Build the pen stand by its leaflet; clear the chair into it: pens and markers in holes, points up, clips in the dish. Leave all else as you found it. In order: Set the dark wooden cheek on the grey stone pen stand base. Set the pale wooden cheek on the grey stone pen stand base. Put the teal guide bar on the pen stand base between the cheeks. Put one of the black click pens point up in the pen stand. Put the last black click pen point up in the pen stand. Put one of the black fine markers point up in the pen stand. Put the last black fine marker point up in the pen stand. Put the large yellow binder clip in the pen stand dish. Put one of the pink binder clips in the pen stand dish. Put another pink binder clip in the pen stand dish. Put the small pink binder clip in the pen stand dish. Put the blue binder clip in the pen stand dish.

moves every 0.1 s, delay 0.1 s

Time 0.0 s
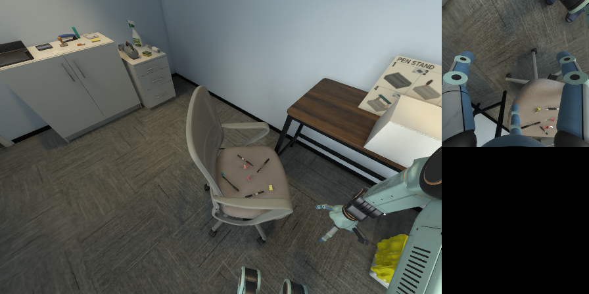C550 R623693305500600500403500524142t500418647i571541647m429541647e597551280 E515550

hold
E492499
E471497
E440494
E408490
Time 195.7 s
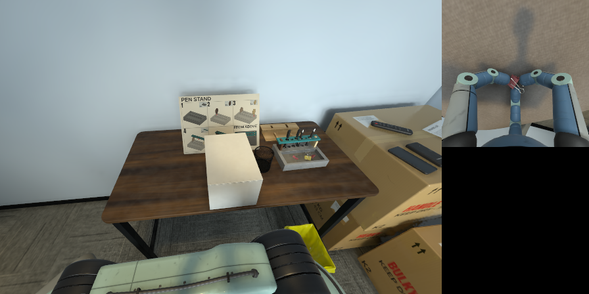C543 R390728242499600500400499492017t500482632i513508632m486508632e443599258 E442542

Rt500499501i501500501m499500501
Rt500501499i499499498m502498498
Rt500503497i496497496m504497496
Rt500504498i495496496m506496496
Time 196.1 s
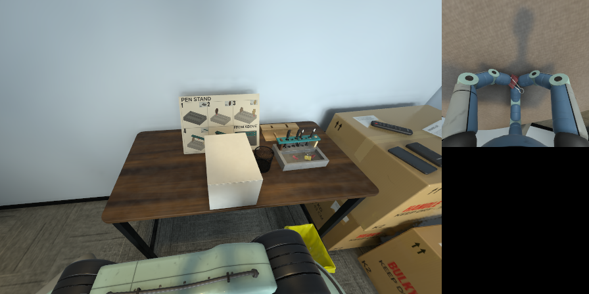C543 R390728242499600500400499492014t500482632i512507632m488507632e443599258 E442542

hold
Ri497496498m505497498
Rm504497498
hold
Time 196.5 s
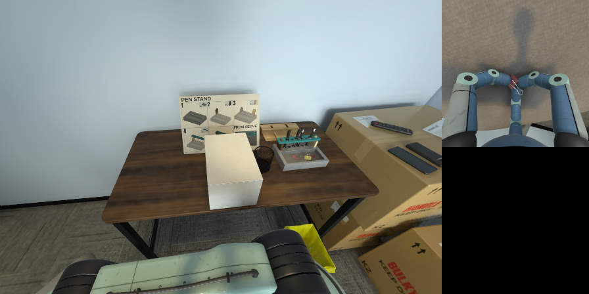C543 R390728242500600500400500492011t500483631i509507630m491507630e443599258 E442542

R501502500m500496499
R501493500
R501482501500501499500
R501469506500503499500t500506497i496497498m504497498
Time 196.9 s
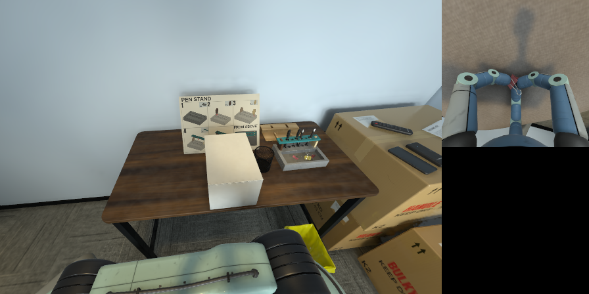C543 R390727242500600500400500492011t500482632i509506630m491506630e443598258 E442542

R505462514500507497500
R512458525500513494500
R518457534500518492500
R523459541500521490500
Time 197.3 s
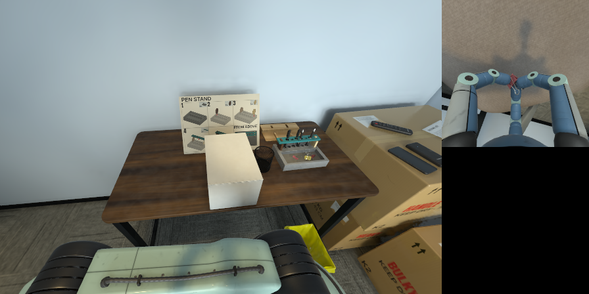C543 R393712248504600500400504503010t500482633i509506630m492506630e444583263 E442542

R527461543500523488500
R530462543500525488500
R532461542499526488500
R532461540499526488500
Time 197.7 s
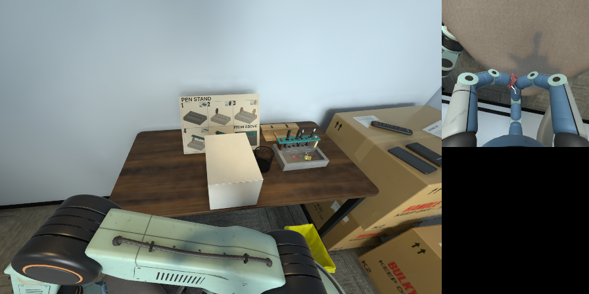C543 R404695266518598496408518535009t500482633i509506630m492506630e449567275 E442542

R532460540499527488500
R533459540499527489500
R533459537499526490500
R532458536500527490500
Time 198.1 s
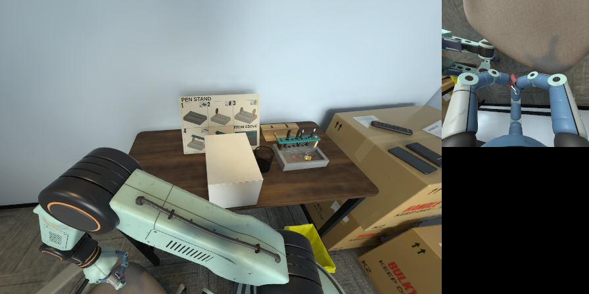C543 R418677283529595485433531567009t500482633i509506630m492506630e458553288 E442542

R532456537500527491500
R531456537499526492500
R530456536499526493500
R530455536500526494500
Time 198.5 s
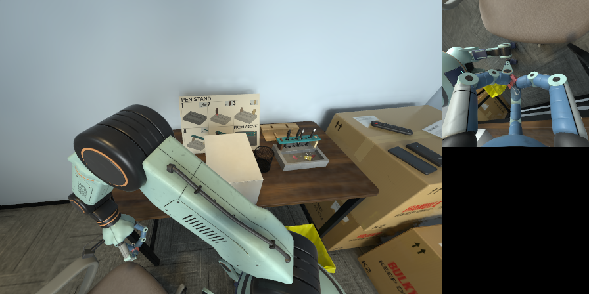C543 R432659298531591472468538587009t500483633i509506630m492506630e471540297 E442542

R531456536501525494500
R532456537502525495500
R532457536502525496500
R535457536502526496500
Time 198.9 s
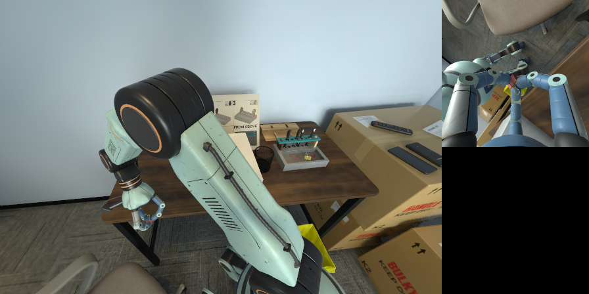C543 R445640314524589462505538592009t500483633i509506630m492506630e486529302 E442542

R537458535503526497500
R538461534504526497500
R541462534504527496500t500507496i496496498m502496499
R544466533504527496500
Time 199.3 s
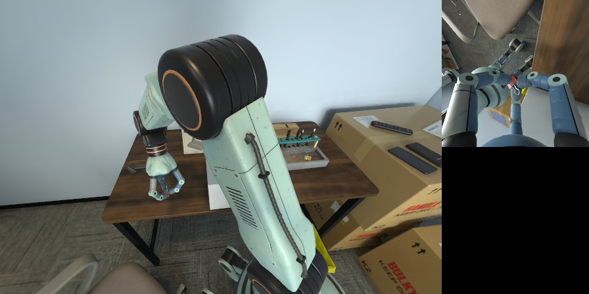C543 R460621329511590459542533584009t500483633i509506630m492506630e502519300 E442542

R546469532505527496500
R549474532506528495500
R552478531505529495500
R554484530505529495500
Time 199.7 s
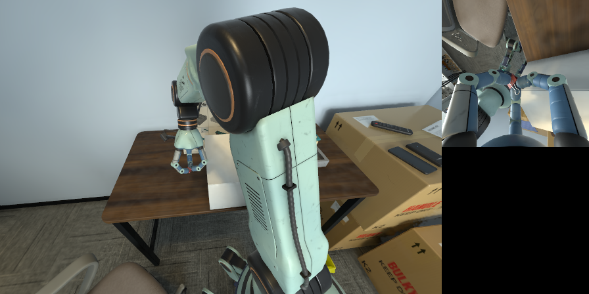C543 R479608344499593463574525562009t500483633i508506631m492506631e513514295 E442542

R555489530505528494500
R558494529505529494500
R559498528505529494500
R560502527504528495500
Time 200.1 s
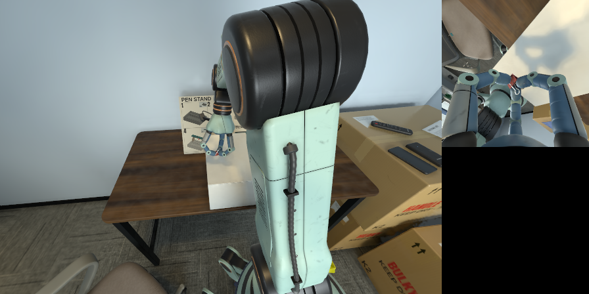C543 R506602358490596473597516520009t500483633i508506631m492506631e519513294 E442542

R560506526504528495500
R560509525505528495500
R560511524505527496500
R559514523505527497500
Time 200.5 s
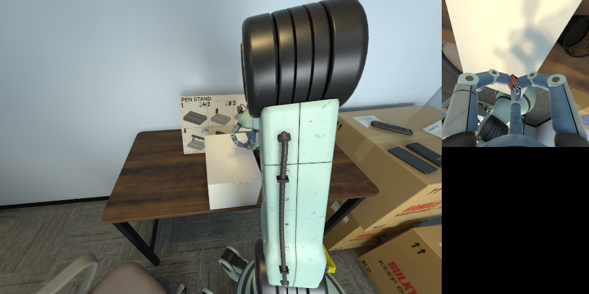C543 R528604368486597482598511484009t500483633i508506631m492506631e522514299 E442542

R559516523506527498500
R558518523507528498500
R557519523507528499500
R557521523508527499500
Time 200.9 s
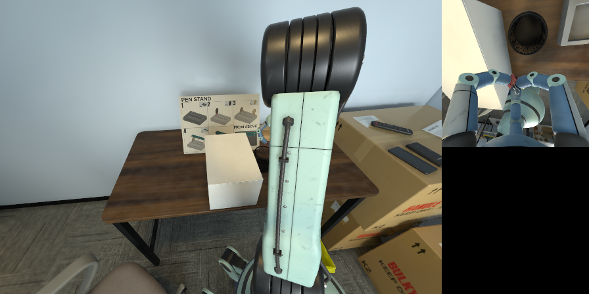C543 R553611379483599497584512447009t500483633i508506631m492506631e530516308 E442542

R557523523509528499500
R557524522509528500500
R556526521509527500500
R552528520509525500500
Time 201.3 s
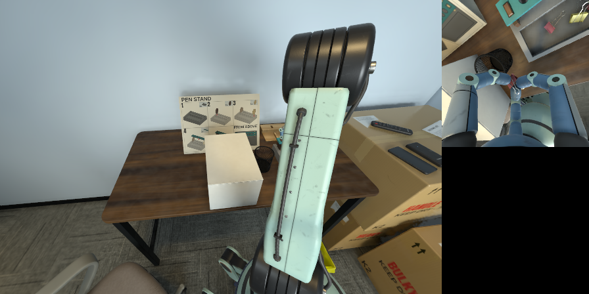C543 R578620389484598514555521419009t500483633i508506631m492506631e542520316 E442542

R548529518508524500500
R541530514507521500500
R533530512506516499500
R523528510504511499500
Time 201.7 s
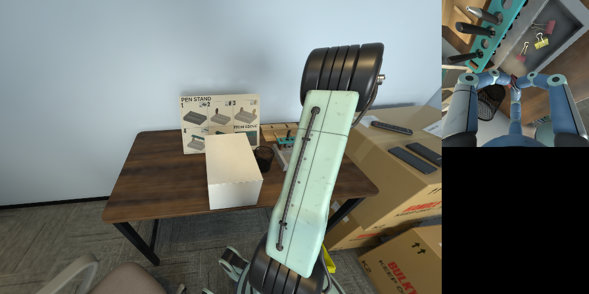C543 R598631397490595529524531408009t500482633i508506631m492506631e554526324 E442542

R514524508502507499500
R507518505501504499500
R502511503
R500505502
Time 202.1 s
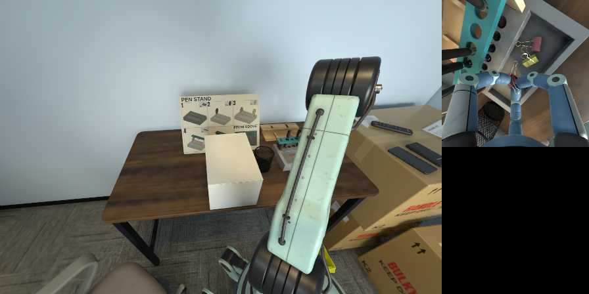C543 R605641400495594533513534407009t500482633i508506631m492506631e559532329 E442542

R499502501
hold
hold
R500507499
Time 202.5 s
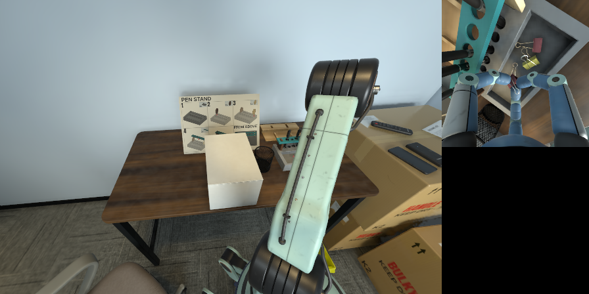C543 R605643401495594534513534407009t500482633i508506631m492506631e559532329 E442542

R501515499
R501516500
R500513500
R500508499
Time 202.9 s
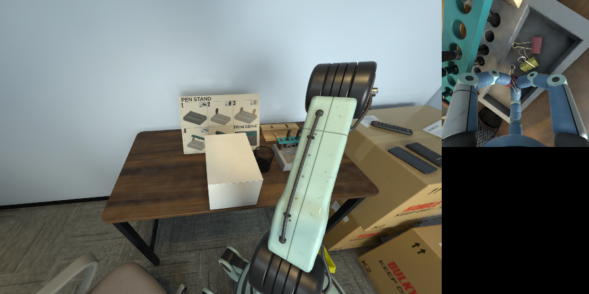C543 R605648401495594533513534407009t500482633i508506631m492506631e561535332 E442542

R500505499
hold
hold
hold
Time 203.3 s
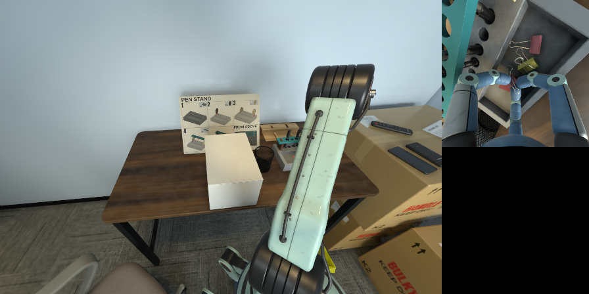C543 R605650400495594534513534407009t500482633i508506631m492506631e561535332 E442542

Rt500504497i498498498m501498499
Rt500501500i499500500m501500500
Rt500498500i502501500m498501500
Rt500495500i504502500m496502500
Rt500489500i512507501m488507501
Rt500492499i513507501m488507501
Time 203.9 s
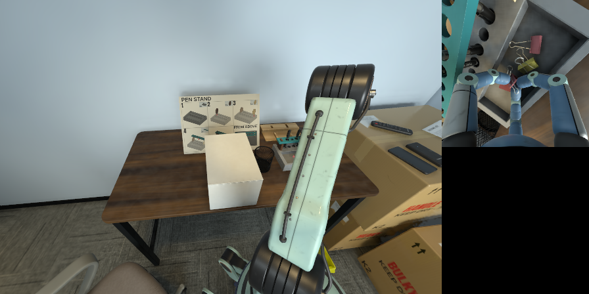C543 R605650400495594534513534407012t500480634i510506631m490506631e561535332 E442542

Rt500496499i510505501m490505501
Rt500500499m495502501
Rt500501500i502501501
hold
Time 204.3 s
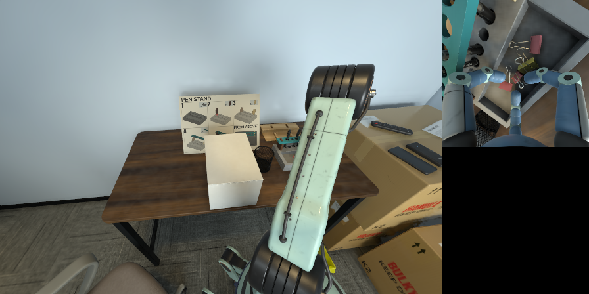C543 R605650400495594534513534407035t500473633i522512632m479513632e561535332 E442542

R500499500i501501501
hold
R500499500
R500499500
hold
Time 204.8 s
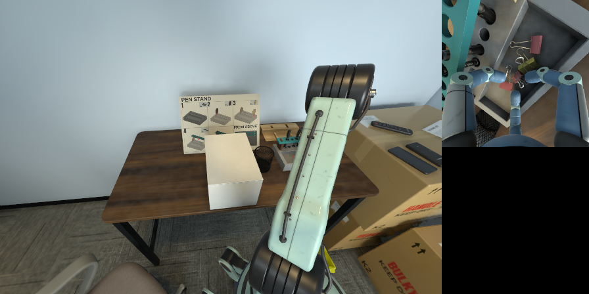C543 R605649400495594534513534407036t500474633i523513633m478513632e561535332 E442542

hold
hold
R501488499t500497500i502501500m497502500
R500475497
R496465493500498500500
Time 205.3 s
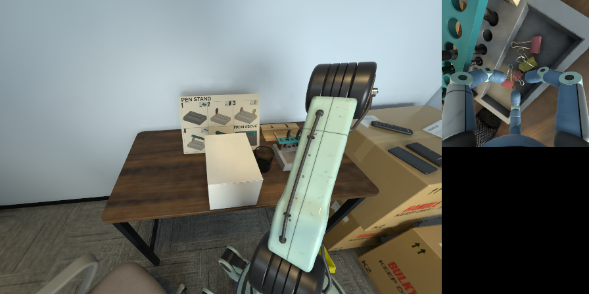C543 R605646400495594534513534407038t500472633i523514633m477513632e561534331 E442542

R489460490499494500500
R474462487497487500500
R458465485495479499500
R448470483494474499500
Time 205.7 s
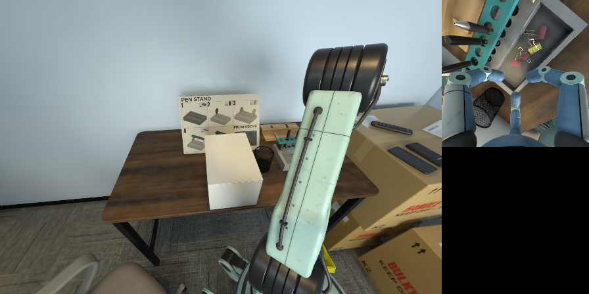C543 R597630395491595531526532409042t500471633i524514633m475515632e554526323 E442542

R446473481494473500500
R446476478493472500500
R446477475493471500500
R445479474493471500500
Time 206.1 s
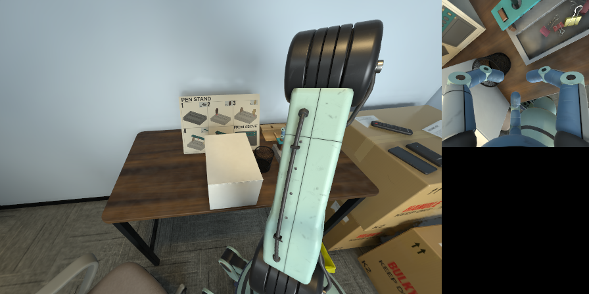C543 R574618386484597517561524424042t500471633i524514633m475515632e541518313 E442542

R445481473493470501500
R445483472493470501500
R446485472494470502500
R445487471494469502500
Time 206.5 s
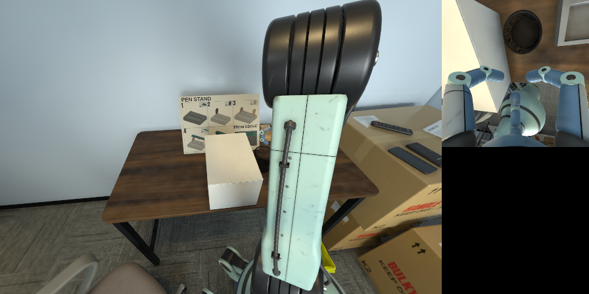C543 R551610373481598501588518456042t500471633i524514633m475515632e529514303 E442542

R445488472494468503500
R444491472494468504500
R444493473495468504500
R442495472496467505500
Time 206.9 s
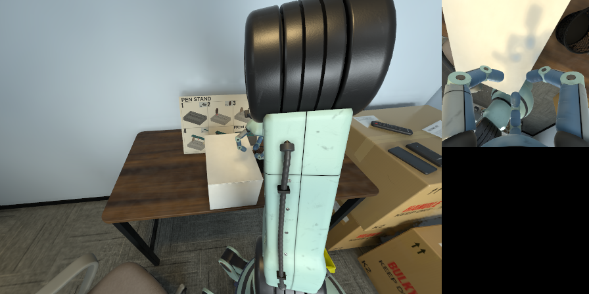C543 R527605360481597484598519499042t500471633i524514633m475515632e522512293 E442542

R441497471495467506500
R441499470495466507500
R442501470496466508500
R445504470495467509500
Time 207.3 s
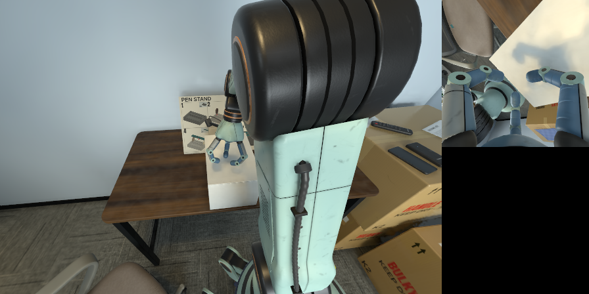C543 R503604347486595470586526544042t500471633i524514633m475515632e519511286 E442542

R445507468495467509500
R446510467495467509500
R447513465495467509500
R448516464495468509500
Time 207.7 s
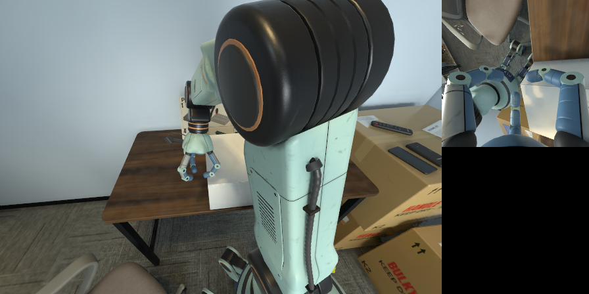C543 R480607332494591459551538577042t500471633i524514633m475515632e517512287 E442542

R450520463495468508500
R452524462495468508500
R454528461495469508500
R458531461496471508500
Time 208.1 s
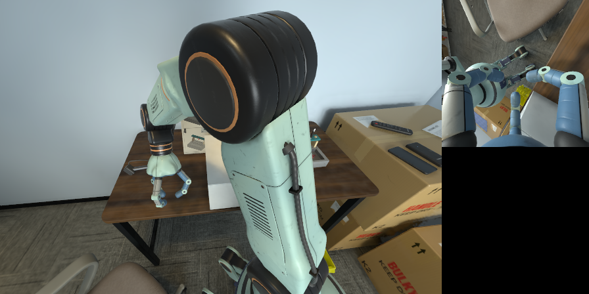C543 R460616316506588453507547588042t500471633i524514633m475515632e509515292 E442542

R460533459496471508500
R462535458497472508500
R464537458497473507500
R466538458498473508500
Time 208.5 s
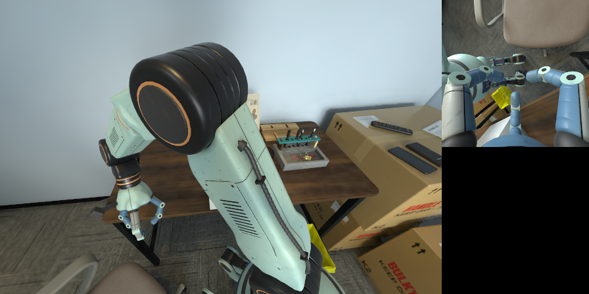C543 R444630298518587454466549580042t500471633i524514633m475515632e495521295 E442542

R468540458498473508500
R469541457498474509500
R470541457499474509500
R472541457499474510500
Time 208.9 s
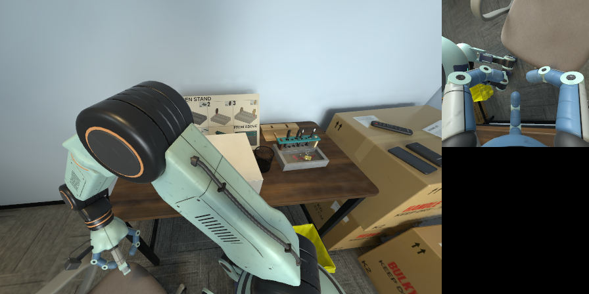C543 R431647281526588460433546558042t500471633i524514633m475515632e479531292 E442542

R472541457499474510500
R472542456500474511500
R472540457500475512500
R471539456500474514500
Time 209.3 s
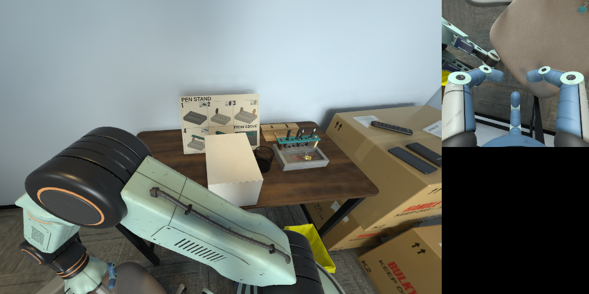C543 R419664263527592471410535527042t500471633i524514633m475515632e464543284 E442542

R470539455500474514500
R470538455500474515500
R471536455500474515500
R471535454500474516500
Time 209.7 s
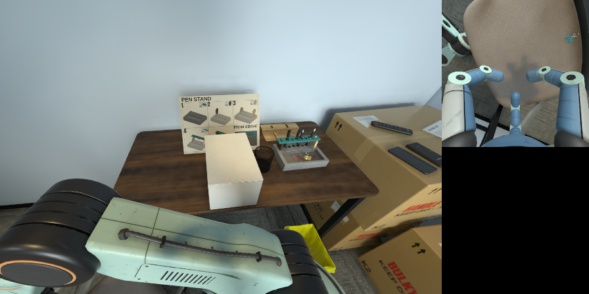C543 R406680244518596479402516490042t500471633i524514633m475515632e455555271 E442542

R471535452500475516500
R473533452500476516500
R474532451500475517500
R476531454500477516500
